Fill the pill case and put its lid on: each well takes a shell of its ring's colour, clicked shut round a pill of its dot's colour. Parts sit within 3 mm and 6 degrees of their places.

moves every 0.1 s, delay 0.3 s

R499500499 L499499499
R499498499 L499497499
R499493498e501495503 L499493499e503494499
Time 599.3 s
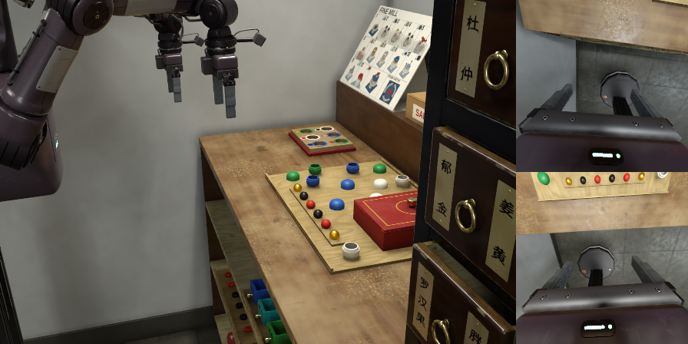C522 R481585558500600500528500404110e422518506 L437601650500600500528500404110e363527662

R499487498e502488501 L499487498e503487499
R499482498e502483502 L499481498e503482499
R498478498e501481505 L499477498e503480498
R499474499e499480506 L499474499e503478497
R499475499e500480506 L499475499e503478498
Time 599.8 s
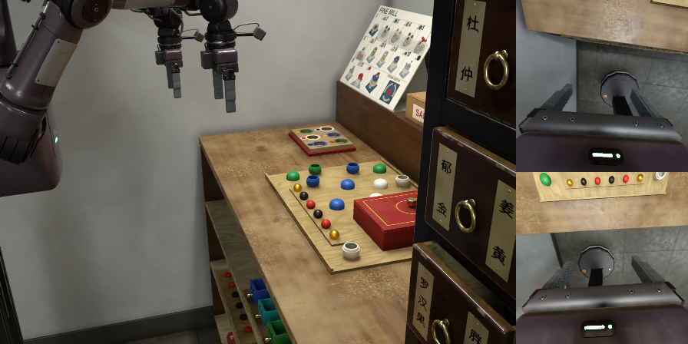C522 R481581558500600500528500404110e422515506 L437597650500600500528500404110e363524662

R499479499e501481504 L499479499e504480499
R499480499e502482503 L499480499e504480499
R499480498e502481503 L499479499e503480499
R499481498e502481502 L499480498e503480500
R499479498e501481503 L499479498e503480499
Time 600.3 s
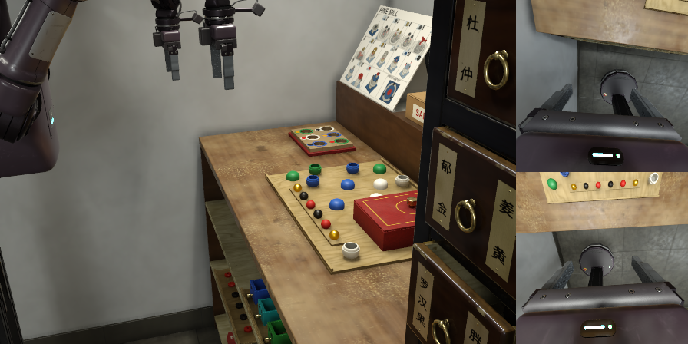C522 R481568558500600500528500404110e421503507 L437584650500600500528500404110e363513661

R499480498e502482502 L499480499e504480499
R499480499e502481503 L499479499e504480499
R498479499e501481503 L499479498e503479499
R499479498e501481503 L499479498e503479499
R499480498e502481503 L499479499e504480499
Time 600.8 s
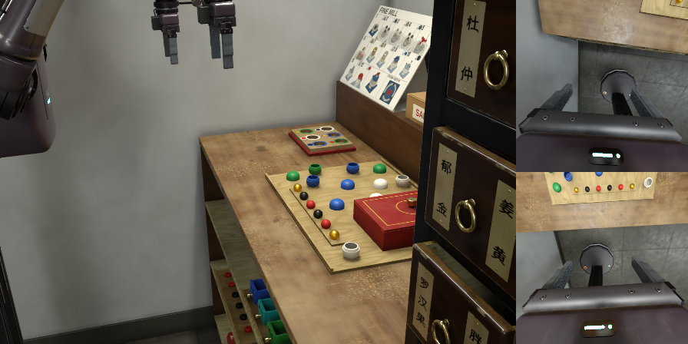C522 R481557558500600500528500404110e421492507 L437573650500600500528500404110e363501661

R499479498e502481503 L499479499e504480499
R499482499e503482502 L499481498e503481500
R499487499e505484499 L499486498e504483501
R498493498e504491500 L499493499e504490501
hold
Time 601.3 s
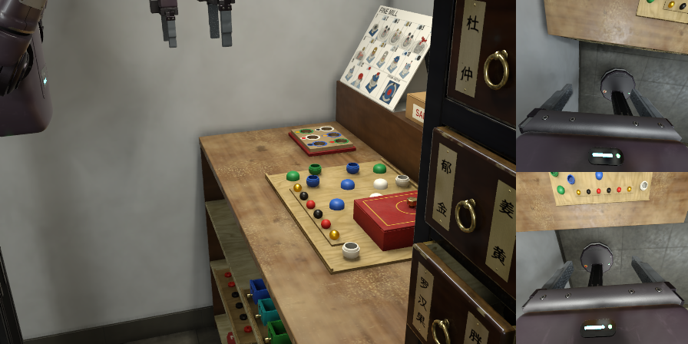C522 R481545558500600500528500404110e421480507 L437561650500600500528500404110e363490661

hold
R499499499
hold
hold
B500501498
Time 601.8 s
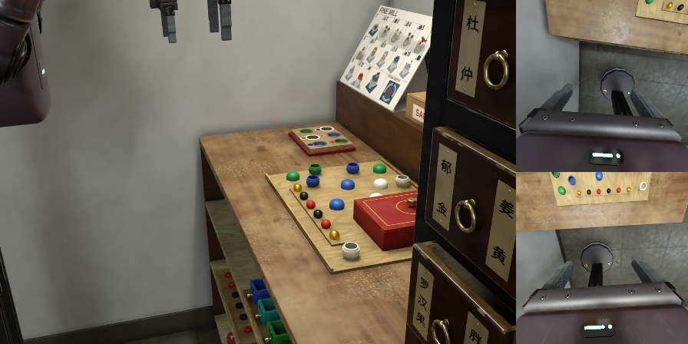C522 R481543558500600500528500404110e422476506 L437559650500600500528500404110e363485662

B502503493
B503506484
B505509476
B507512468
B509515460
B510517453
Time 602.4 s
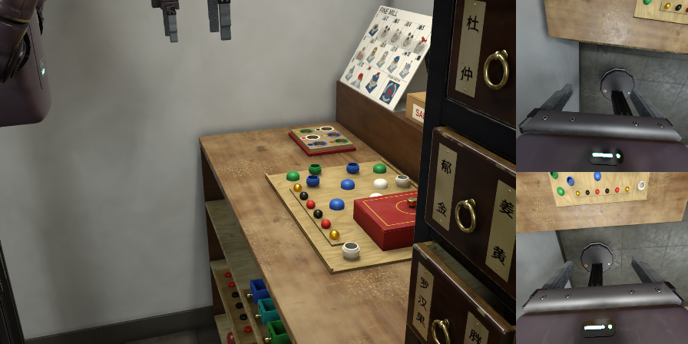C522 R481543556500600500527500404110e421476506 L439558650500600500527500404110e366485663

B511519447
B513522441
B515524436
B516525431
B516526427
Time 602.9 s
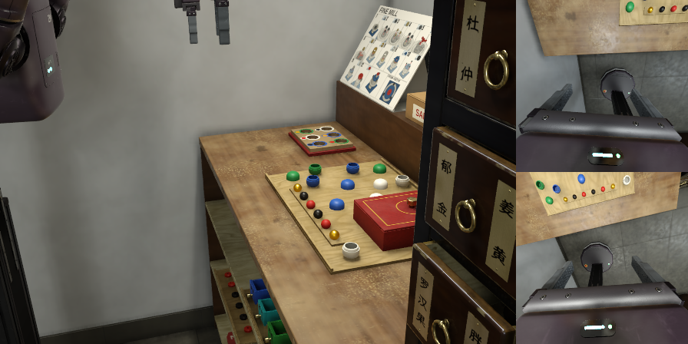C522 R483543544500600500510500400110e416476504 L458559643500600500510500401110e387485668

B517528424
B518529422
B518529421
B518528420
B518529420
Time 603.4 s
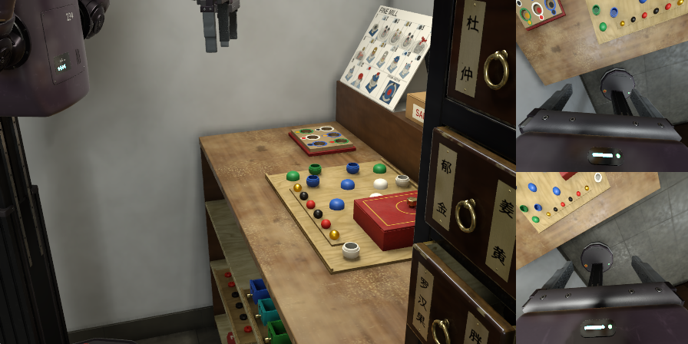C522 R481543523500600500482500402110e406476503 L484559625500600500483500401110e422485668

B518529421
B518528423
B517526426
B516525430
B514524434
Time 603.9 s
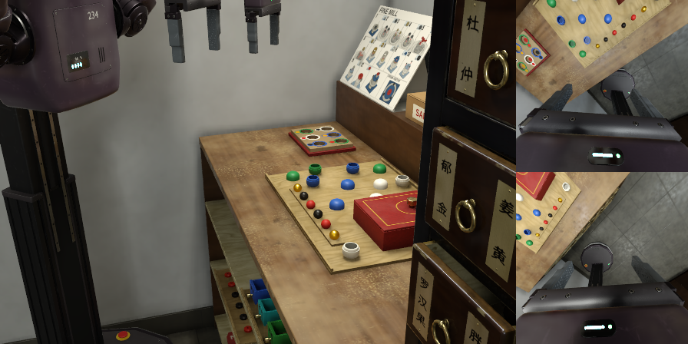C522 R473543501500600500453500412110e395476505 L506559597500600500453500412110e461485657

B513522440
B512520446
B511518451
B509516458
L498499500 B507513465
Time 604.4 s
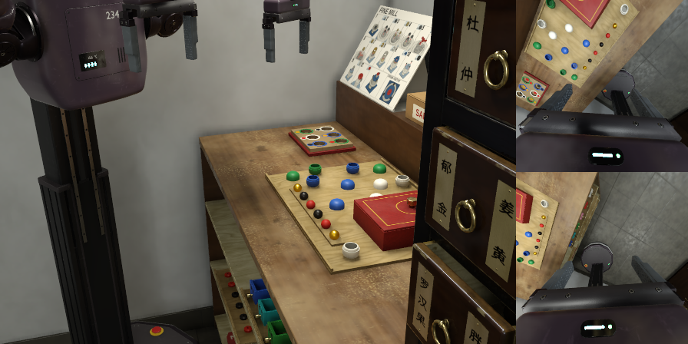C522 R460543484500600500431500427110e386476509 L518559569500600500432500427110e490485639

B505510473
B504507481
B502504490
hold
hold
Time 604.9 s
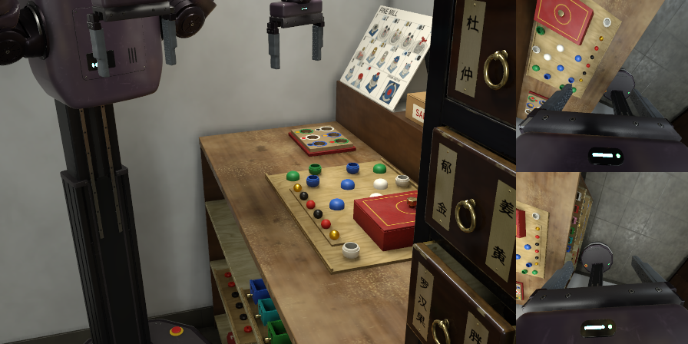C522 R452543477500600500421500439110e381476513 L522559551500600500421500438110e505485625

hold
L499500499
L500501495499500499500
L500503490498501498500
L501505484497502497500e507507489
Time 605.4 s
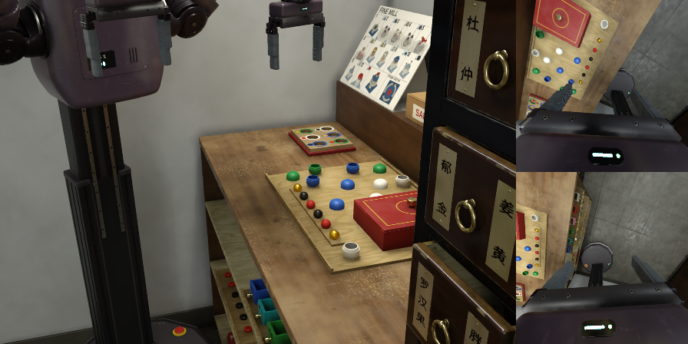C522 R450543476500600500420500440110e381476513 L522558549500600500420500440110e506485623

L501506478496502497500e510510486
L502507473494501497500e511512484
L502509467493501496500e512514483
L501510463491500495500e513518481
L501510459489499496500e513521481
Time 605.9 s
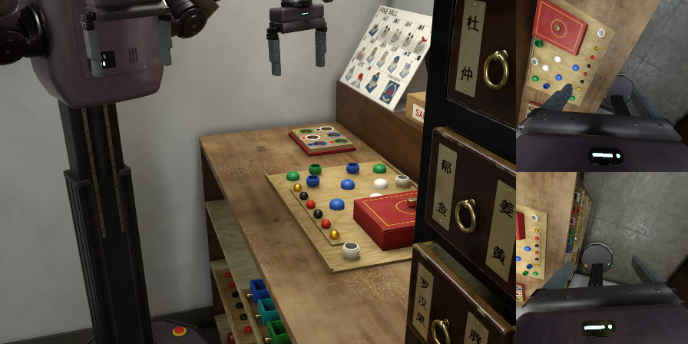C522 R450543476500600500420500440110e381476513 L523561542503600496419500441110e509488620

L501510456487498497500e514524481
L502509454486497498500e514526481
L502508453485495499500e514530483
L504507454483492499500e513533483
L507506457483489500500e512534486
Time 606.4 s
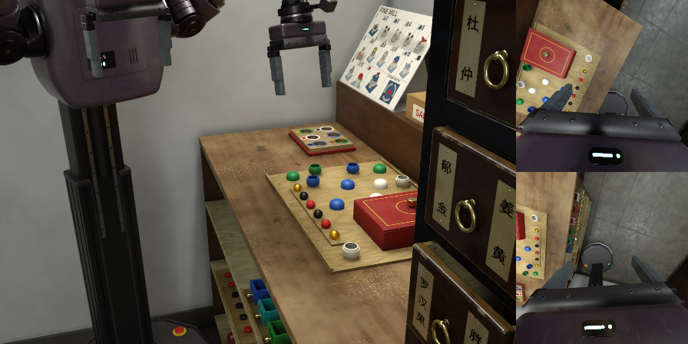C522 R450543476500600500420500440110e381476513 L524567520510597478420495441110e516498610

L511506461483487502500e510535486
L515506466483485503500e509537490
L520507473484483504500e508539494
L524507479485481504500e506537494
L527509485487480504500e503534495
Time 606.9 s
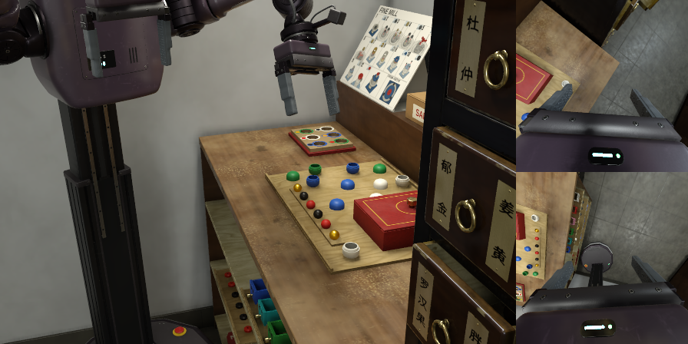C522 R450543476500600500420500440110e381476513 L527571495515587452431475432110e522515602

L529511492488480504500e503532497
L530513498490481504500e501530500
L530513503492482504500e500528500
L528514507493482504500e500525502
L524513509494484503500e499521502
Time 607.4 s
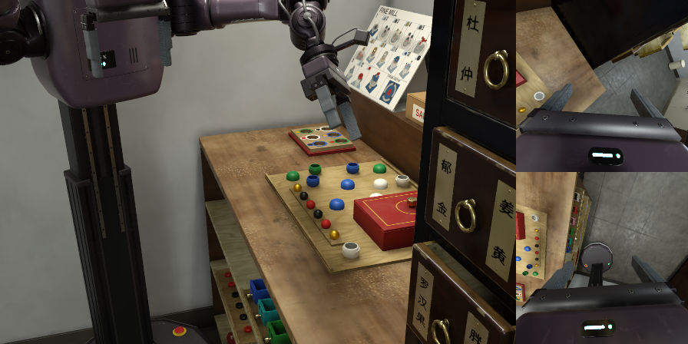C522 R450543476500600500420500440110e381476513 L542577484529574439461451422110e525534600

L520511510496487502500e498517500
L515510509498490502500e498514499
L510507506498493501500e498509498
L504503504499496500500e499506499
L500500502e499502497
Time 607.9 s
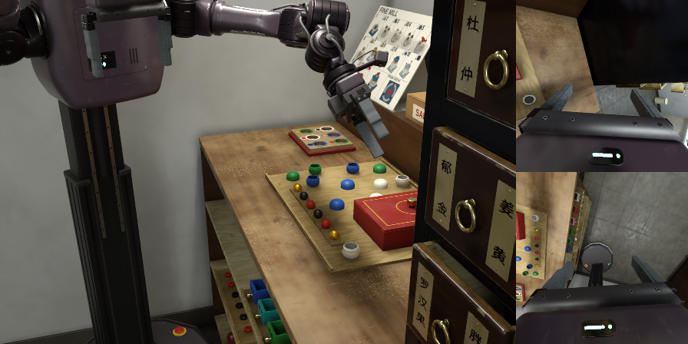C522 R450543476500600500420500440110e381476513 L557584487543570442490440421110e525547603

L498499500500500500500
hold
hold
hold
L498499501
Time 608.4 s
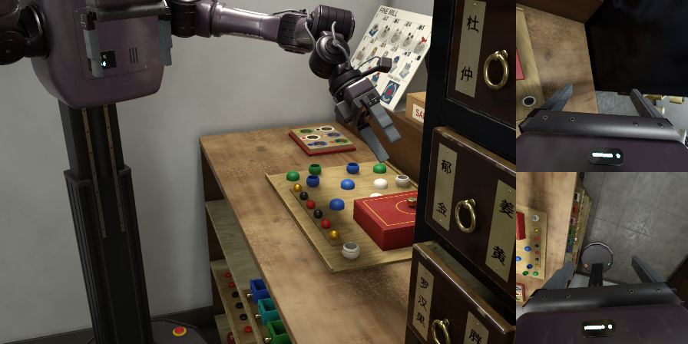C522 R450543476500600500420500440110e381476513 L561587489546569444497439421110e525549603

L498498500
L497496496498499499500
L495492488495498499500e497508492
L494489480492497498500e494515487
L494485476488494498500e492519486
L494482476486490499500e490524485
L497482481485487501500e487528484
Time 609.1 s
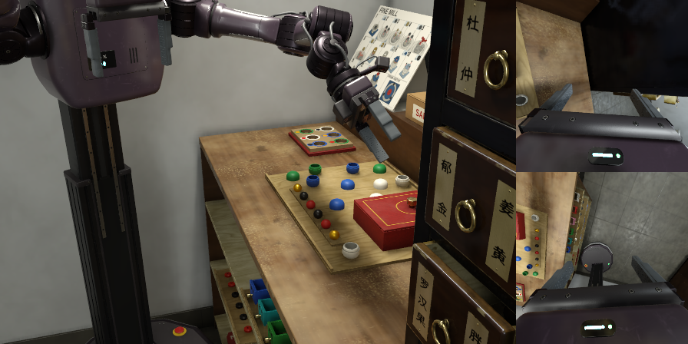C522 R450543476500600500420500440110e381476513 L560585486547567442497436424110e524551602

L501488490485482504500e483533485
L506496502486477509500e479536486
L511510516488473514500e476538488
L513527531491470518500e473539491
L509544545496468523500e470538494
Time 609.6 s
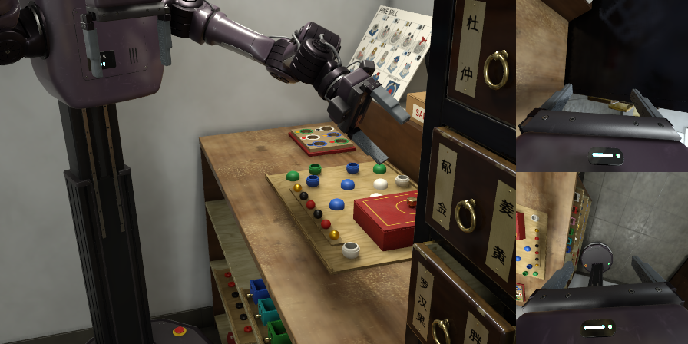C522 R450543476500600500420500440110e381476513 L559577475559553439514419443110e518565595

L502559555499467528500e467535496
L491570561502468531500e467532499
L479574563504471533500
L469571560505474533500
L463563554505477531500
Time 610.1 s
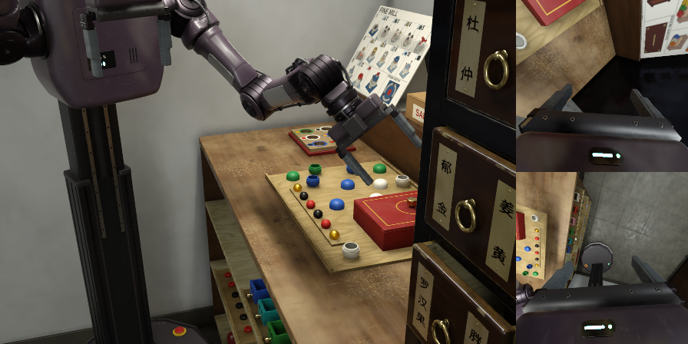C522 R450543476500600500420500440110e381476513 L564600497559576473574436482110e501587592

L461552546504481527500
L465539535503486522500e482510503
L473526524503490516500
L483513514502494509500
L493504506501498504500
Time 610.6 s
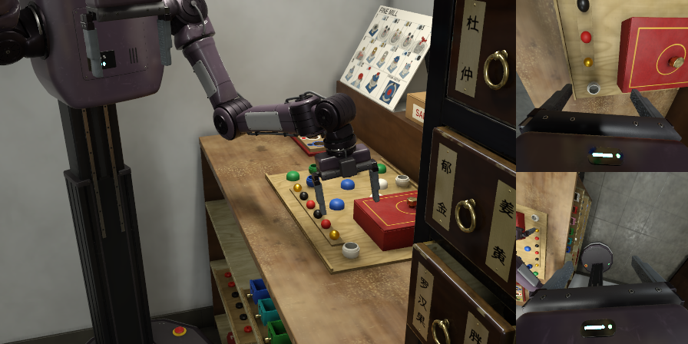C522 R450543476500600500420500440110e381476513 L547635527512599497598488517110e483601595

hold
hold
hold
hold
L499498500
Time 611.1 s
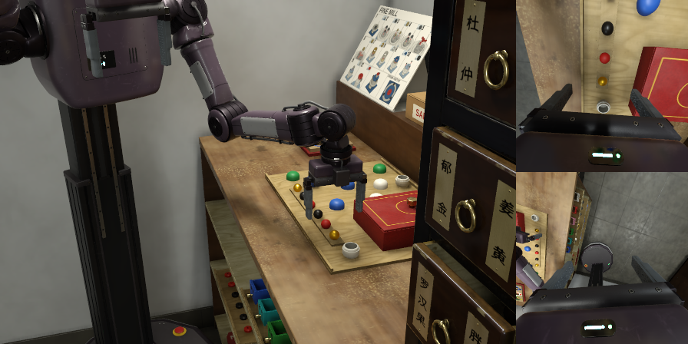C522 R450543476500600500420500440110e381476513 L541641533499600500597501524110e480603596

L498497500
hold
L499499501
hold
hold
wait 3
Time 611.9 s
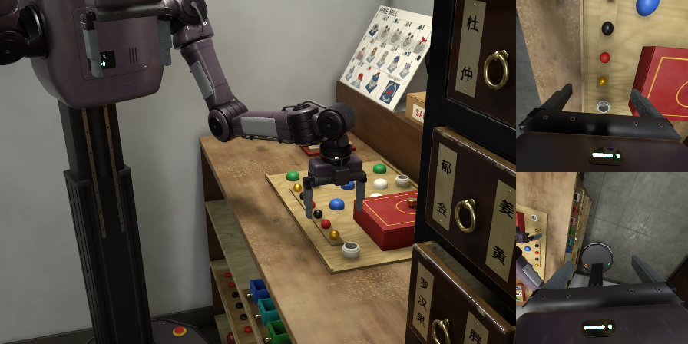C522 R450543476500600500420500440110e381476513 L541640532500600500597500524110e480603596

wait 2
L499504500500500499460
L499510500500500499460
L498514501500500500460
L499515501499500500460
L499512501499500500460
L499507501500499500466
hold
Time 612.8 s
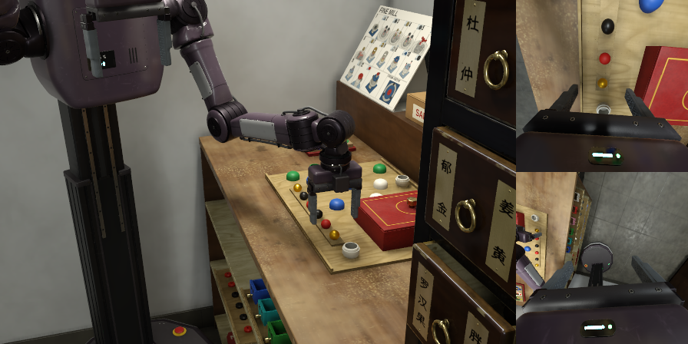C522 R450543476500600500420500440110e381476513 L541644532500600500597500524088e479604596

hold
L500499501500500500496
hold
L499500501
L498504500
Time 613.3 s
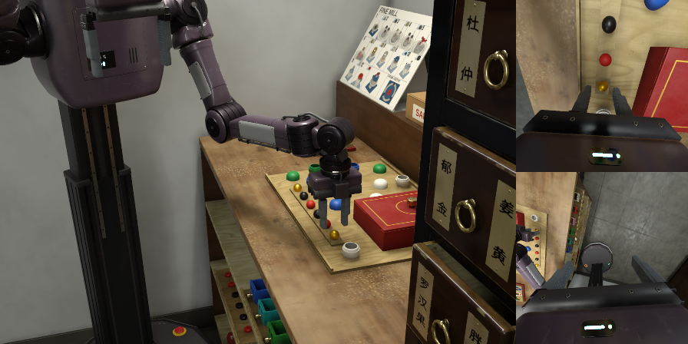C522 R450543476500600500420500440110e381476513 L541649533500600500597500525036e478604596

L498509500
L499511501
L499511501
L499508501
L499504500
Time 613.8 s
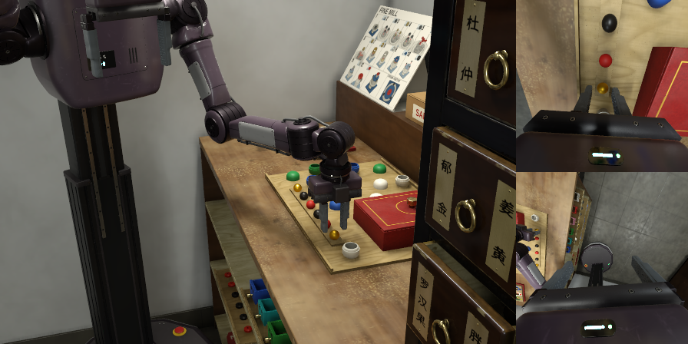C522 R450543476500600500420500440110e381476513 L541651532500600500597500525036e477604596

L499502500
hold
hold
L499498501500500499485
hold
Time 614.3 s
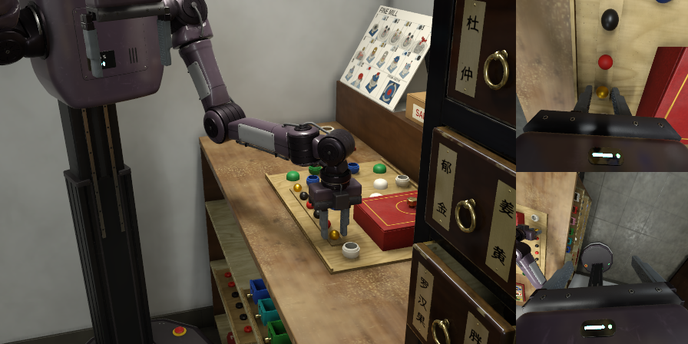C522 R450543476500600500420500440110e381476513 L541655533500600500597500525036e477604596

hold
hold
L498498500
L498492501
L500483505
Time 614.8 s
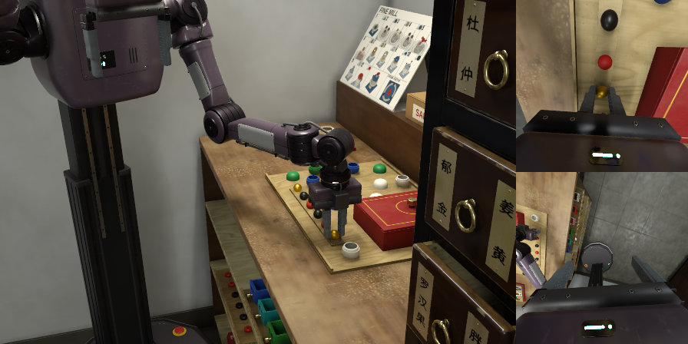C522 R450543476500600500420500440110e381476513 L542655533501600500597499525023e477604596

L504477518
L507476532
L509480543
L511486550
L511491552
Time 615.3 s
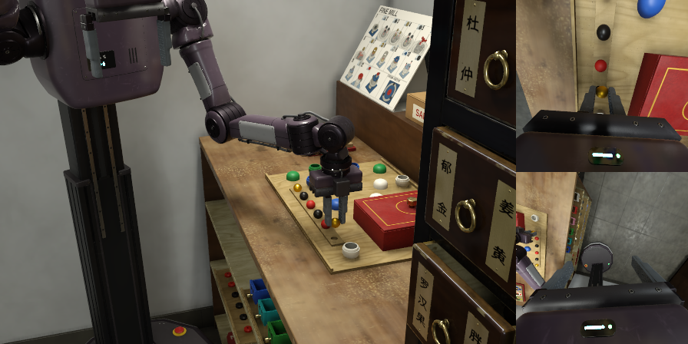C522 R450543476500600500420500440110e381476513 L543647538501600500597499525023e477605598

L511494552
L512498551
L511500551
L511501552
L512501552
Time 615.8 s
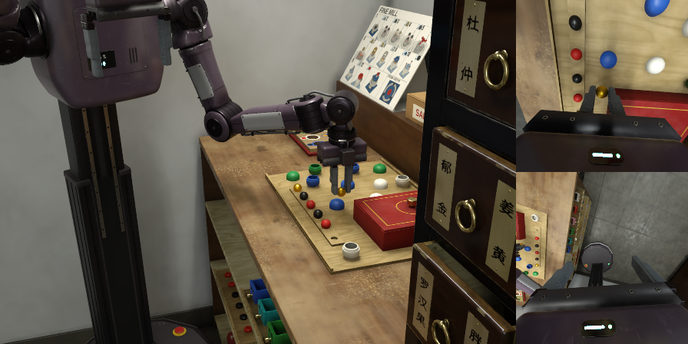C522 R450543476500600500420500440110e381476513 L550642565501600500597499525023e476608611

L511501552e499500506
L511500551
L511500551
L511500552
L511501551
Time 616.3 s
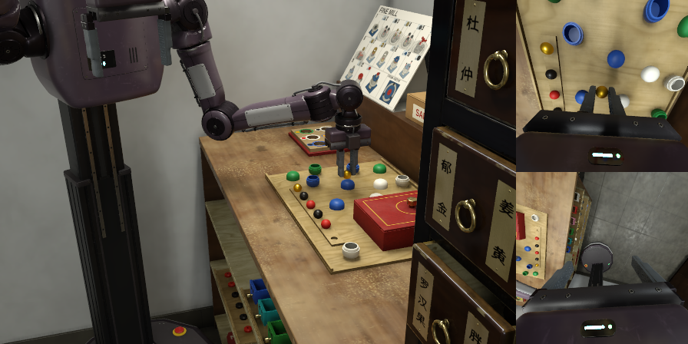C522 R450543476500600500420500440110e381476513 L558643594500600500597500525023e473610618

L511501549
L509500542500500500500
L507499533
L504499522
L501499512
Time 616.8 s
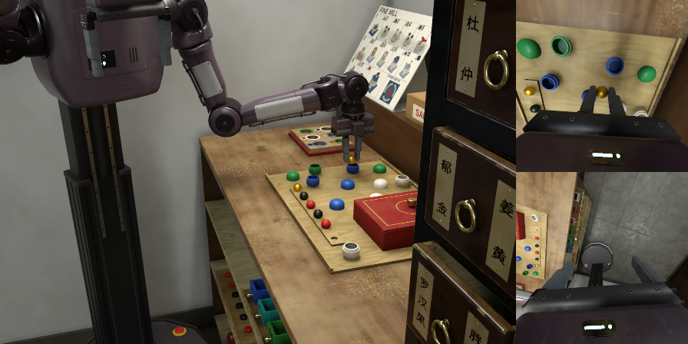C522 R450543476500600500420500440110e381476513 L565644622500600500597500525023e476609622

L499499505
L499499503
hold
L499499501
hold
